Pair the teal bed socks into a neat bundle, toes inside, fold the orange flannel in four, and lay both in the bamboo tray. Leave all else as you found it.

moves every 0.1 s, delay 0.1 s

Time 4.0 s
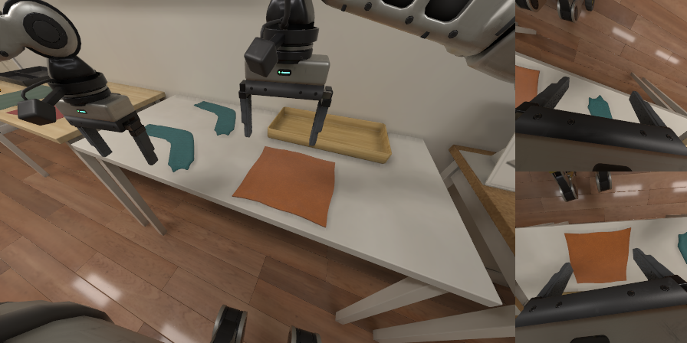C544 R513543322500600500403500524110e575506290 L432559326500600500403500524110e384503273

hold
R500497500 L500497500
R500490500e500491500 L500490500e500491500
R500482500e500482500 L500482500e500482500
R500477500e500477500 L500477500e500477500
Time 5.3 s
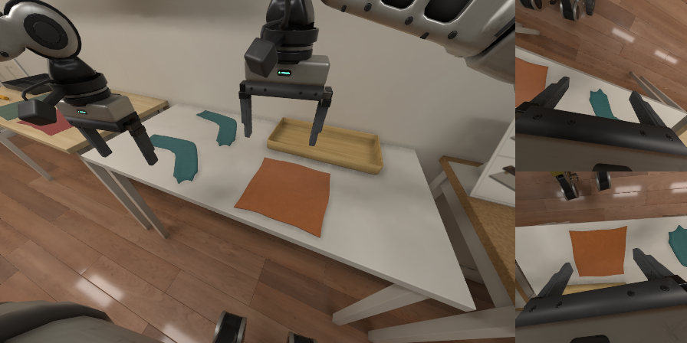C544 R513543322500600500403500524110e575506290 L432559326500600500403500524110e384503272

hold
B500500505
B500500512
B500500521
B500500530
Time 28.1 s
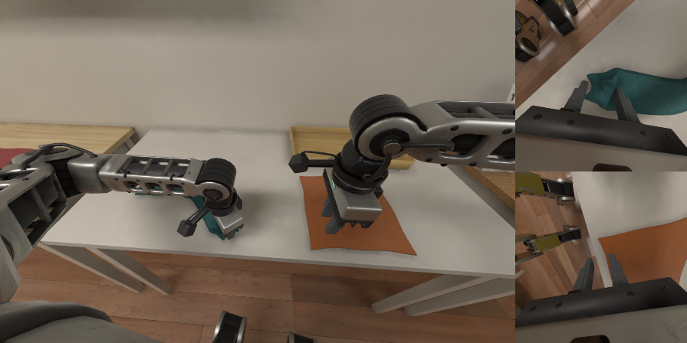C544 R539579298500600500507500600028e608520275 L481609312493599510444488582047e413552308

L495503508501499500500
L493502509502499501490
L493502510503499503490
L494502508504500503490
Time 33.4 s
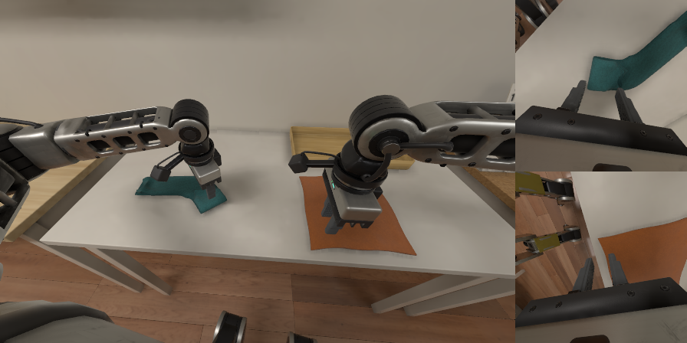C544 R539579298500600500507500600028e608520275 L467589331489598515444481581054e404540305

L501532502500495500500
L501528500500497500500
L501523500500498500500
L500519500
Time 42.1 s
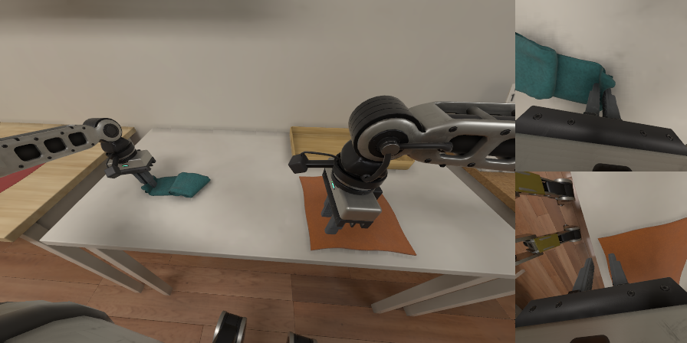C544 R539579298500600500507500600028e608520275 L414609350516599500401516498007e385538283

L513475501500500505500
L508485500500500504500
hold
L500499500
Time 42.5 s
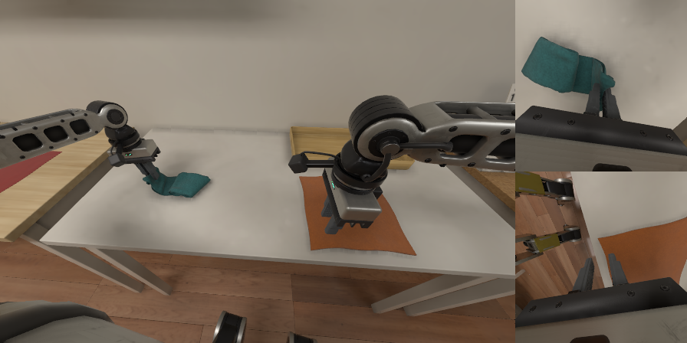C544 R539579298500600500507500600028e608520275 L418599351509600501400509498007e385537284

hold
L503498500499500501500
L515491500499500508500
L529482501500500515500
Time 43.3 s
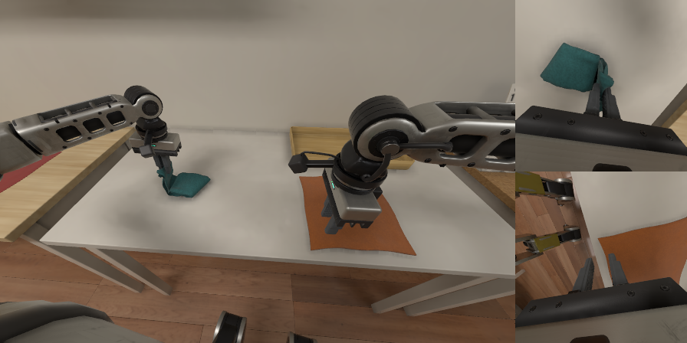C544 R539579298500600500507500600028e608520275 L434591351480598499402480498006e398539300

L529500501500500514500
L528503500499500514500e534497526
L527506500499500513500e534490524
L526508501500500512500e534489521
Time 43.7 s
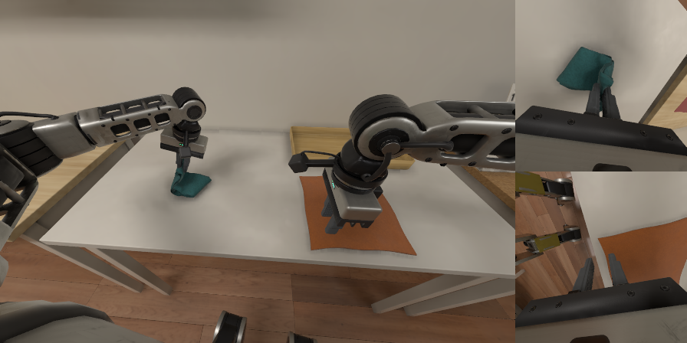C544 R539579298500600500507500600028e608520275 L445591351462592499408462498006e408539309

L524513501500500511500e536491519
L522515500500500510500e534493515
L515510500500500507500e526496510
L507505500500500505519e515497505
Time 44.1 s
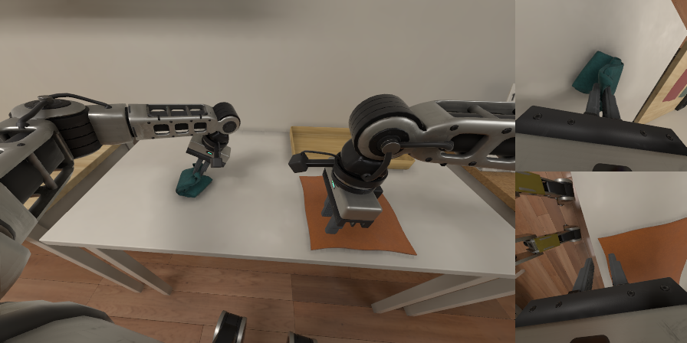C544 R539579298500600500507500600028e608520275 L456596351446584499416446498006e424535317

Le506498502
hold
hold
hold
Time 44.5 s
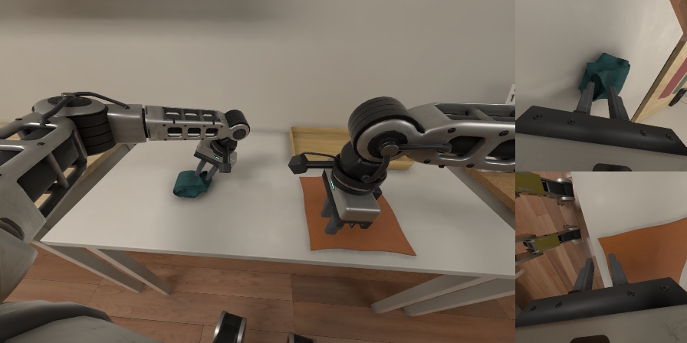C544 R539580298500600500507500600028e608521275 L457598351443582499418443498025e428535318

hold
hold
hold
R510501508500500499500 L516496501500500495505e508491503
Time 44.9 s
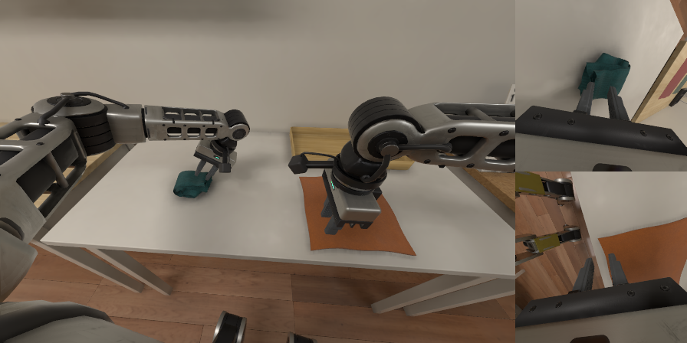C544 R539580298500600500507500600028e608521275 L457598351443582499418443498025e428535318

R519502516 L530491501500500488515e507485503
R521502518499500498500 L527478501501500480500
R518501516 L516468500501500473500
R516500516500500498500 L509468501500501472500
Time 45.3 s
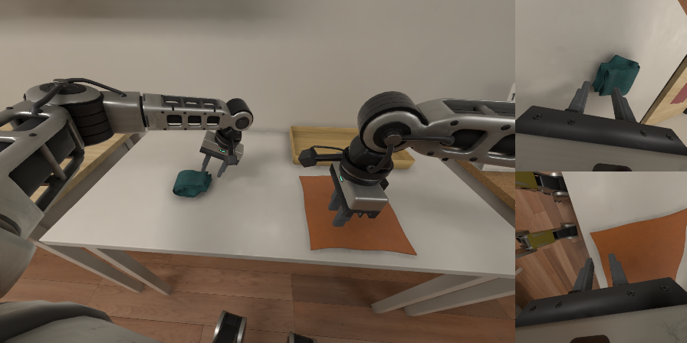C544 R545580303502600499507500600028e609521273 L466592352457590499410457498040e427529318

R518502516500500498504 L510477500500502476491
R519502517500500498500 L518488501499506482500
R520502517500500498500 L525496502498512486500
R521502517500500498500 L533500502499518490500
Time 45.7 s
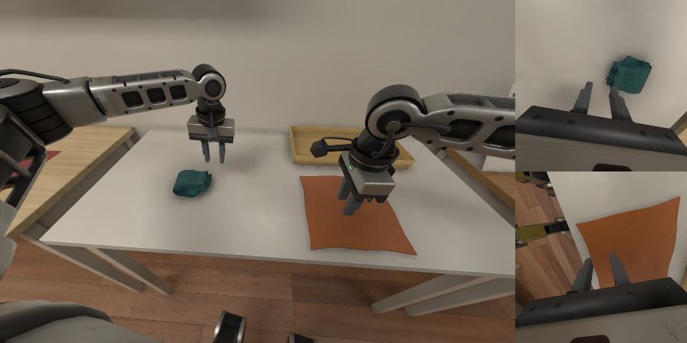C544 R553580310504600499507501600032e612521272 L472582352492600500400492502031e416527314

R521502518500500498500 L539501502500523492500e520501509
R522502519500500498500 L544501503501528492500
R522502520501500497500 L547500503501531492500
R523502521501500497500 L550500503502532493500
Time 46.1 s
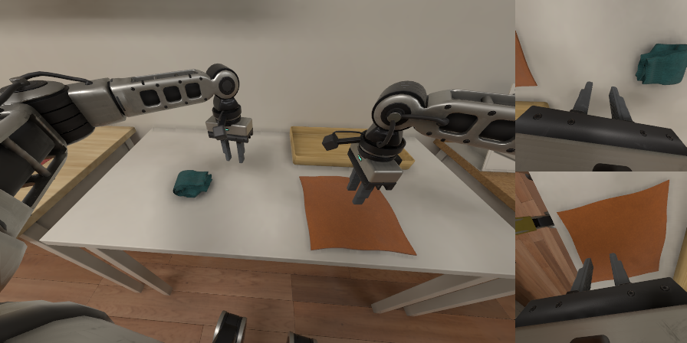C544 R564581319508600499507501600032e612522271 L491583353507600499409507541031e427530318

R525502522500500497500 L551500503504533493500
R527503523 L550500503505532492500
R528503525500500497500 L548501503505530491500e532502505
R531506527500500496500e494500506 L547504503506529490500
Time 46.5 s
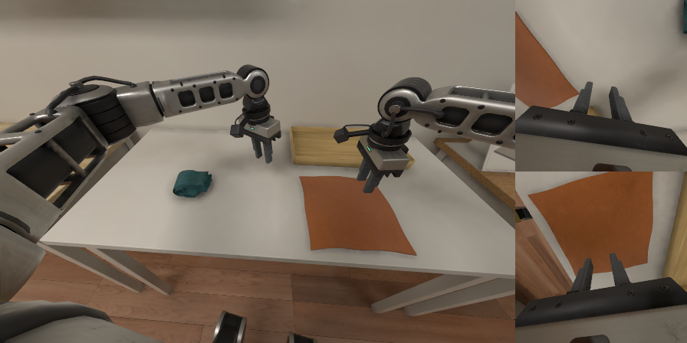C544 R574582328511599499507500600032e612523272 L511582354516599498436512576031e438531321

R534510529500500496500e492502508 L547507504507529490500
R537513533500500497500e488505512 L548513503508529489500
R539516534500500496500 L548516503509528489500
R536516532501500496500 L543516503509525490500
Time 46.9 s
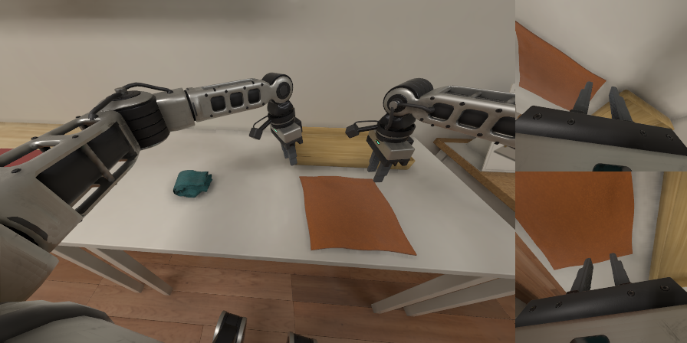C544 R589586341516599498508501600032e608524276 L532586355530595497476510597031e452535322

R530514527501500497500 L536514502508520492500
R519508517501500498500 L522508502505512495500
R507503507 L508503501503505498500
L501500500501501499500
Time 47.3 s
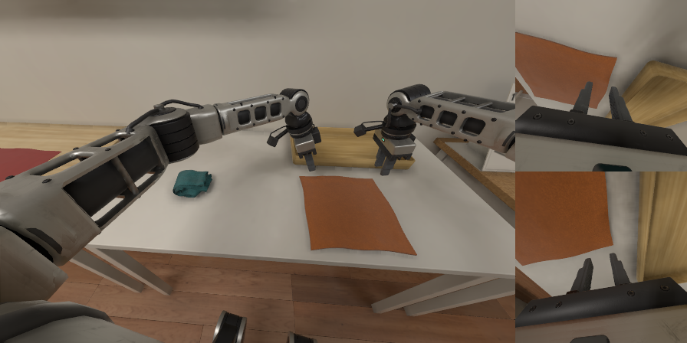C544 R601592352520598498508501600032e600528282 L547591356540592496507501600031e464540319

hold
hold
hold
R498515503 L496517501501499508500
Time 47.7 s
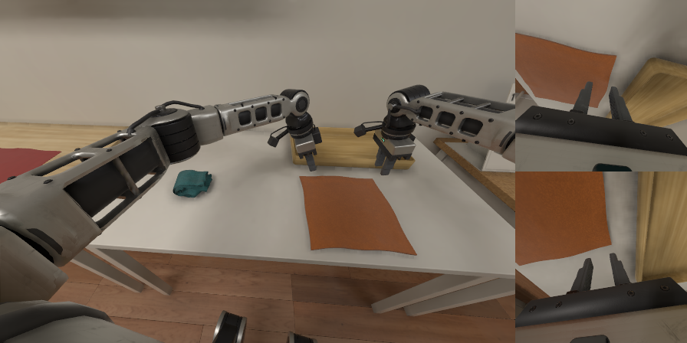C544 R602592352520598499508500600032e600528282 L547591356540591497508500600031e464540319

R497531506 L493533501501498516500
R497535506499499500500 L495535500501498515500
R498529504 L496528500501499510500
R498523502 L497523500
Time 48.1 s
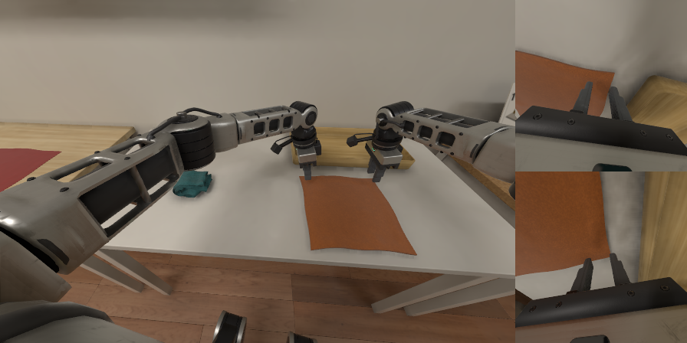C544 R601603354520598498507501600032e596534284 L545603356523597499506500600031e472542317

R500519500501500500497 L499519500500500502497
R500511499 L500511499
R500504496500500500490 L500504496500500500490
R500504495499500500490 L500504495
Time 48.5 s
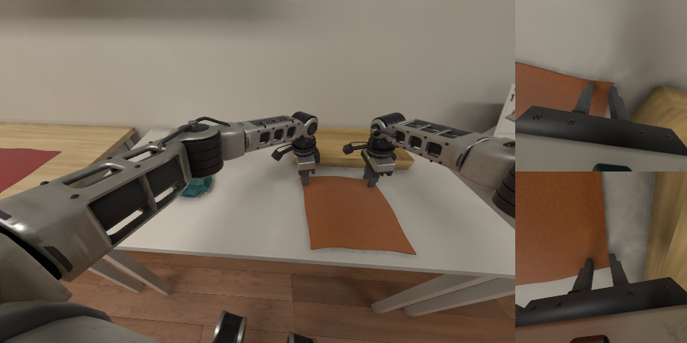C544 R600609354520598499507499600020e595538286 L545609356520598499506500600021e476545315

R500504494499500500492 L500504494500500500490
R500505494 L500504494500500500490
R501505495500500500494 L499504495499499500493
R501505495499500500494 L499504496499500500493
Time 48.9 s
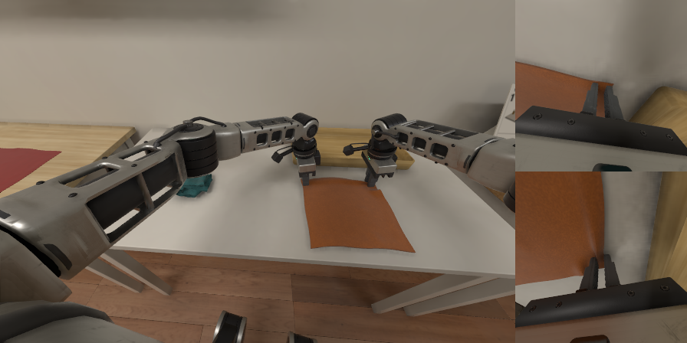C544 R600609353521598499507499600008e597538284 L545609355521598500505499600013e474545316

R501504495 L499502496499500501493
R501495490 L499494492499500501495e492493503
R501484485 L499484486e488488506
R500477482 L499476483
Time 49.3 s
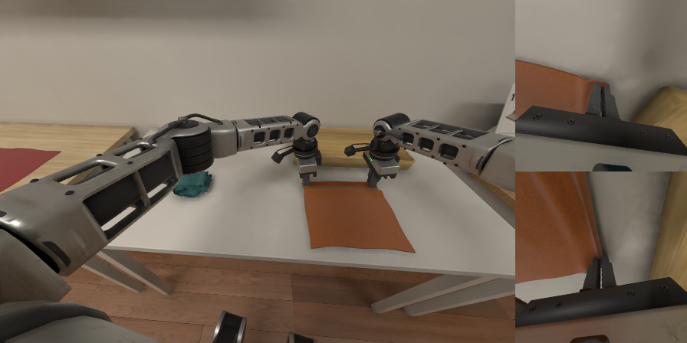C544 R600607349521598498507500600005e600536282 L544607351521598499505500600004e471544317

R499475484 L498475484
R500484490 L499485490
hold
hold
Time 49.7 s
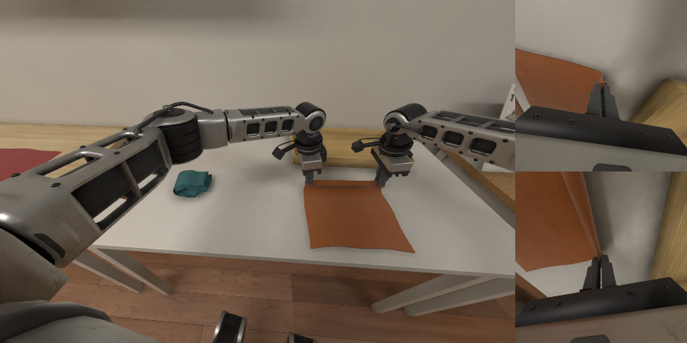C544 R600599344521598499507500600005e607531277 L544599346521598499505500600004e466540319

L500500500
R500500499
R500497497501500500500 L500497497501500500500
R499484484504500499500 L499484484504500500500
R498471470508499499500 L498470469508499500500
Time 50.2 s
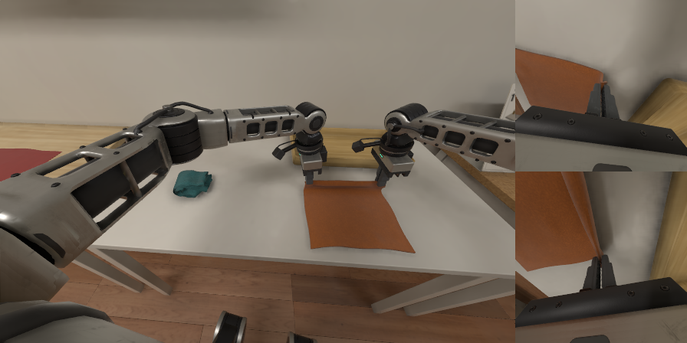C544 R600599343520598499507500600005e608530276 L544599345521598499505500600004e466540319

R498473463511499499500 L498471461510499500500
R498484461512499499500 L498484460511499500500e490482503
R499500460514499499500e528500451 L498501460514498499500e497490500
R498512458516498499500 L498512459517498499490
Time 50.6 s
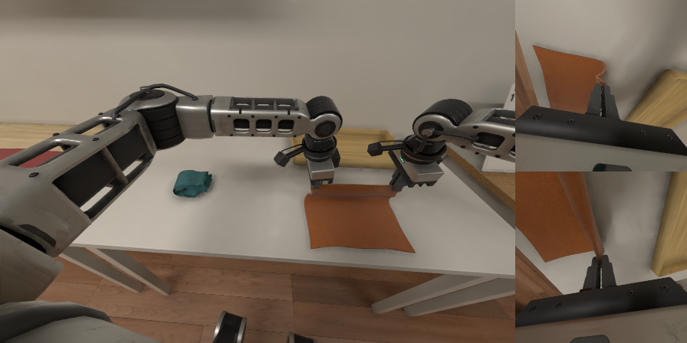C544 R599587327522596517505482598005e624524253 L543587328521596517503482598003e460530321

R497519460516498499500 L499520460516499499500
R497525464513499500500 L498526464512499500500
R497523470509499500500 L498523469508499500500
R497520474505499500500 L499520473506499500500
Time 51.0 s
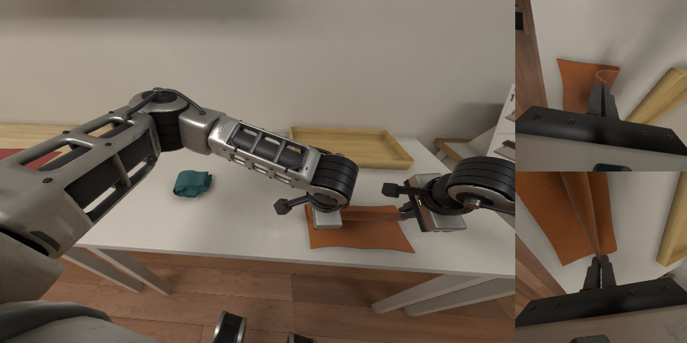C544 R598596312523590536503462593005e630529238 L543596313522591536501463593003e464534320

R498519479503500500500 L499519478504499500500
R499517484502500500500 L499517483502500500500e511508496
R499512490 L499512489501500500500
R500505494500500500525 L500505494501500499527
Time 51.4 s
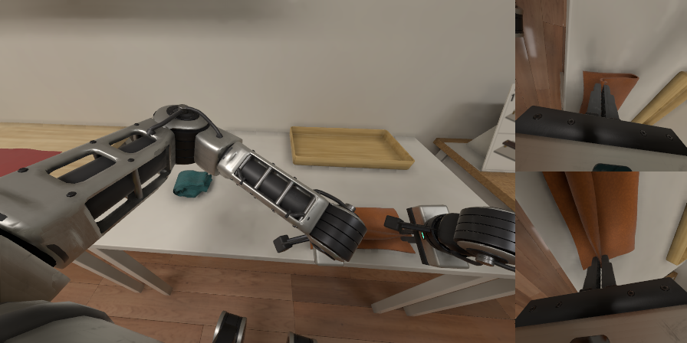C544 R597605302523588542502457590005e631533229 L542605303522588542500457590003e471539318

hold
R500500500 L500500500
hold
hold
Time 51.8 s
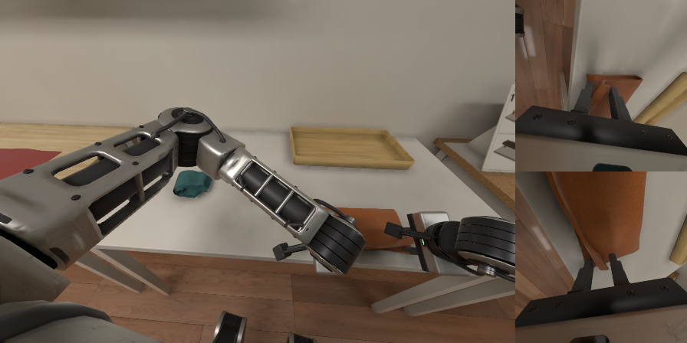C544 R597606301523588542502457590030e631533229 L542606302523588543500456590030e472540318

hold
hold
R500503489487501501500 L499503489486501501500
R499505477474503502500 L499505477473503502500
R498502477473503502500 L499503477473503502500
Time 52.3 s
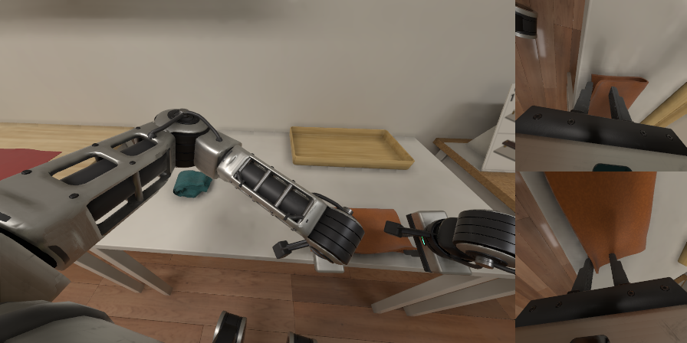C544 R597607298522593530503469595030e631533231 L542607299522593530501469595030e470540318

R498497481478502501500 L499497481479502501500
R499482487485501501500 L500482487485501501500
R499466493490501501500e499486503 L500466493490501500500e497495501
R501455500e500482501 L500454500e495476505
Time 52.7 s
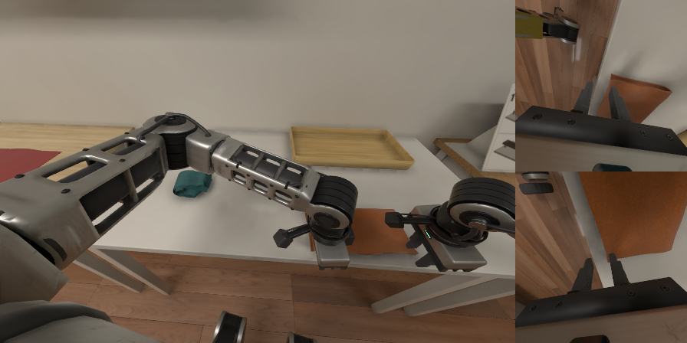C544 R596602290521598502506497600030e630531237 L542602291521598501504498600030e464543319

R500452506498501500518 L499453506499501500500
R498466509500502500500 L497466509500502501500
R494484510501505500500 L492483510501504501500
R486494511502511500500 L484493510502509501500
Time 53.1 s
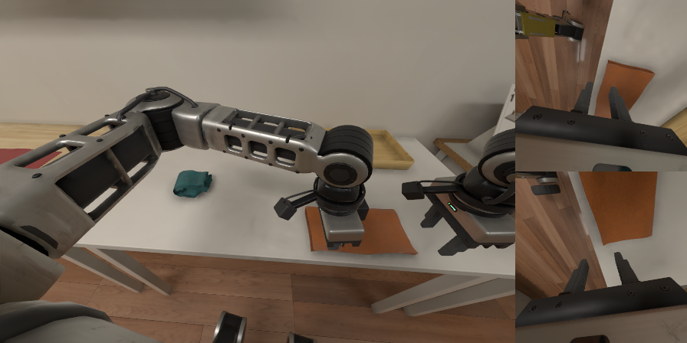C544 R595585293520598499509499600048e630524238 L540585294520598499507500600030e462534321

R479496512503517500500 L475496508503515502500
R472497511504522500500 L467497508504520503500
R467498511506526501500 L461498509504524504500
R463498512506529501500 L456498509504526504500
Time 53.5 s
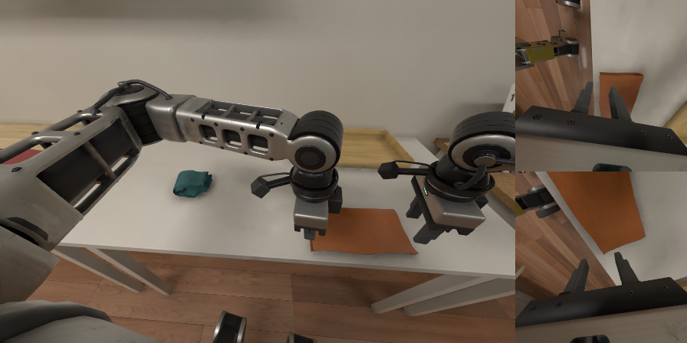C544 R585583298520598498536494593048e627523247 L528583298517599499532496595030e453531322

R461499512506531501500e482495534 L453498508505528504500
R460499513506532501500e479494534 L453498509504529505500
R461500513506532502500 L454498509503529505500
R463502514506531501500 L455497510503528504500e460493488
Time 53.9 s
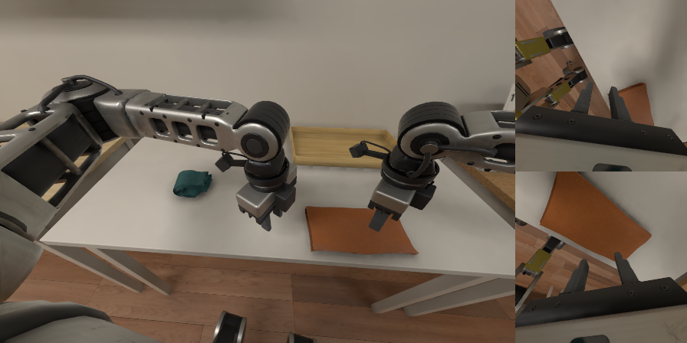C544 R568582303518598498574488566048e619521262 L508582302510599499568493573030e435530320

R463506514506530501500 L456496510503527504500
R462511514506530501500 L455496510502528505500
R461516515505531502500 L454496511501528505500
R464517514504529502500 L458497510501526504500
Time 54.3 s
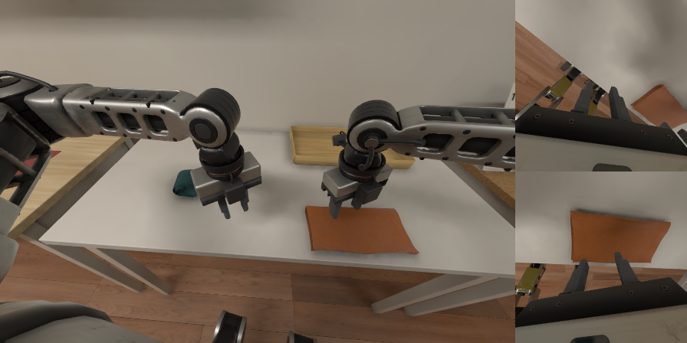C544 R549586311515599499597485519048e605523278 L486579307503600500594497534030e412527312

R470515511504524501500 L465497509501522504500
R483510506503515500500 L479498505500513503500
R494504503 L492499502500505501500
hold
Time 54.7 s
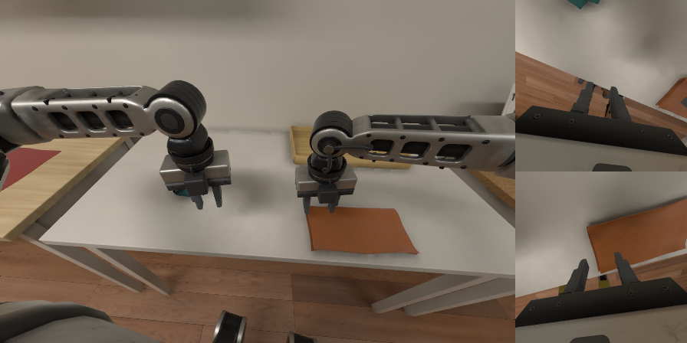C544 R541591314514599499599485495048e598526284 L476578309500600500599500513030e404527307

hold
hold
R502518496
R503534493
R503536493e501516499
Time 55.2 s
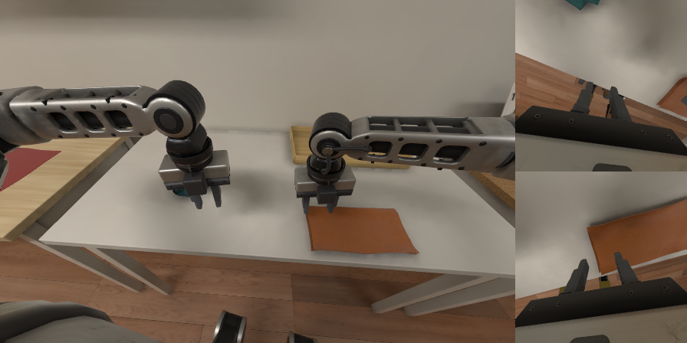C544 R541594313514599499599486495048e598527284 L476578309500600500599500513030e404527306

R502529496e501512499
R500523498e499511500
R500517500500499500495e500507500
R503508500
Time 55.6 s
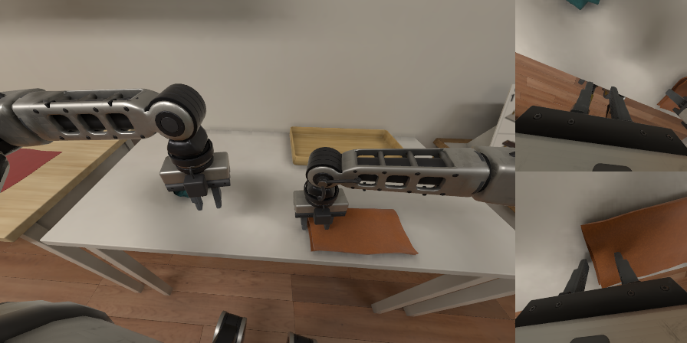C544 R542608311514599499599486495048e598534283 L476579309500600500599500513030e404527306

R506503500500500500482
R510503500500500499500
R509503500500500498490
R509503499500500496490
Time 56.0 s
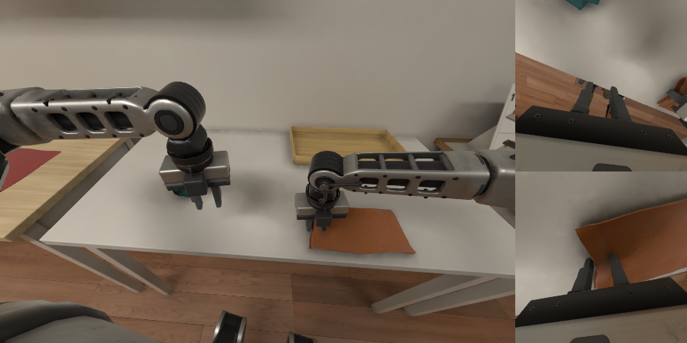C544 R544609311514599500599486496029e599534283 L476579309500600500599500513030e404527306

R508504499500500496490
R506503499499500497490
R504502499499500499494
R508493499500500502495
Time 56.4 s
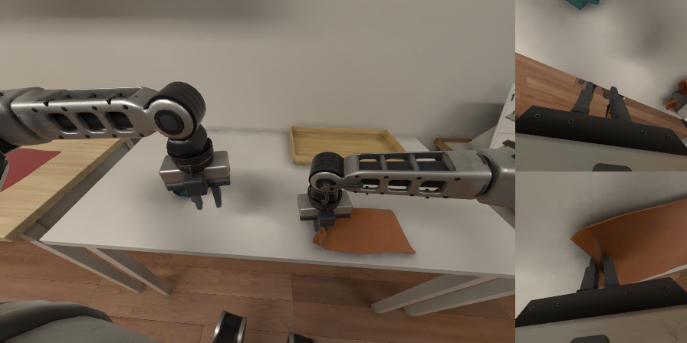C544 R547609311519598500598481496011e599534283 L476579309500600500599500513030e404527306

R513481499500500505500
R514474499500500506500
R512474499500500506500
R507484500
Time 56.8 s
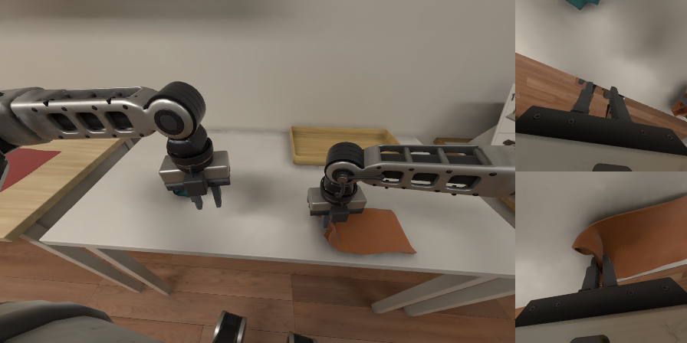C544 R551602311514599500599486496007e605530278 L476579309500600500599500513030e404527306

hold
hold
R500500500
hold
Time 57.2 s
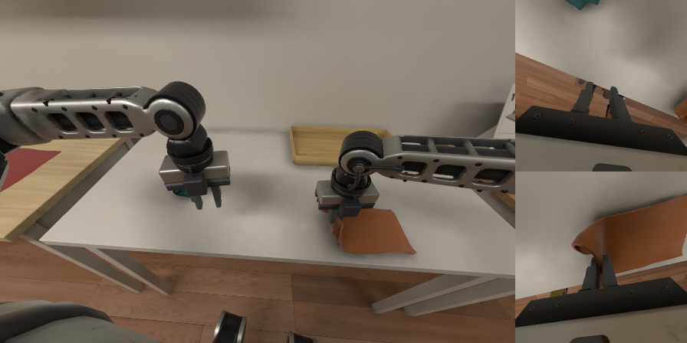C544 R553598311511599500599489496007e608528276 L476579309500600500599500513030e404527306

R503497500500500501500
R516484500500500508500
R529471499500500514500
R536471498501500517500
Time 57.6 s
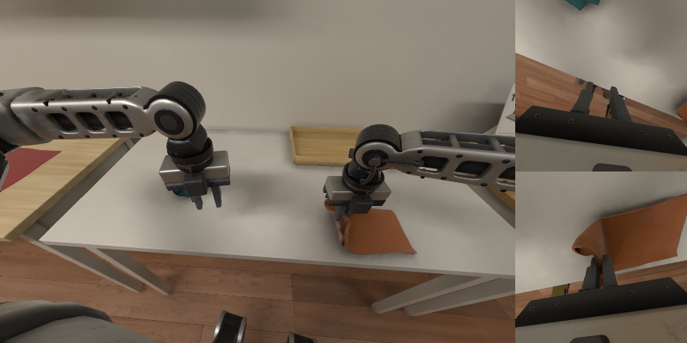C544 R558594311503600500600497496007e612528272 L476579309500600500599500513030e404527306

R536479498501500518500
R536492499501500519500
R537502499501500519500
R537512498500500519500
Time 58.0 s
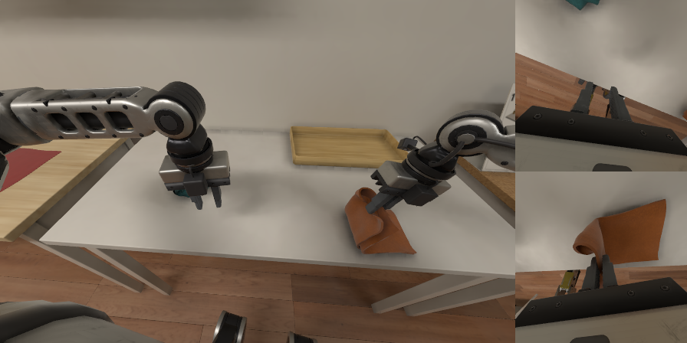C544 R573587310476597501597524496007e625528251 L476579309500600500599500513030e404527306

R536519498500500519500
R532520499501500516500
R529519499501500512500
R526518499501500510500
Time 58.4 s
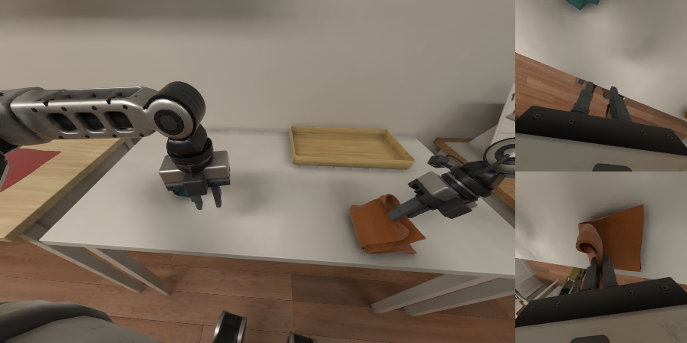C544 R588594309452587502587548496007e629534239 L476579309500600500599500513030e404527306

R523517499500500508500
R520516499500500506500e499505502
R517515499500500504500e499503503
R511510500
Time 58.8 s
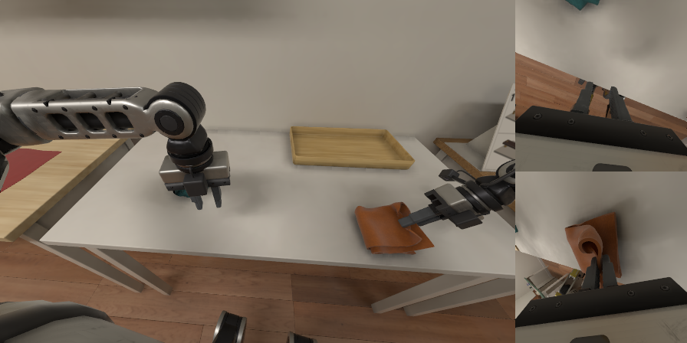C544 R598602309442581503581558496007e630537238 L476579309500600500599500513030e404527306

R505505500500500500519
R502501500
hold
hold
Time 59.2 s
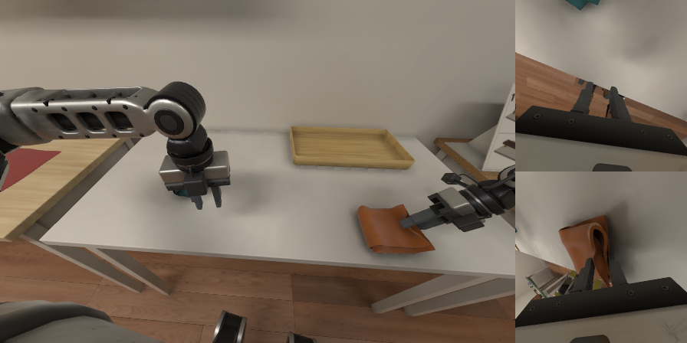C544 R600603309441581503581559496026e629538238 L476579309500600500599500513030e404527306

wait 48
R512489499500500495500 L495501506500501500500
R522477499500500488514 L491502512
R520466499499500478500 L489502513500501499500
R514461499498500471500 L490501512
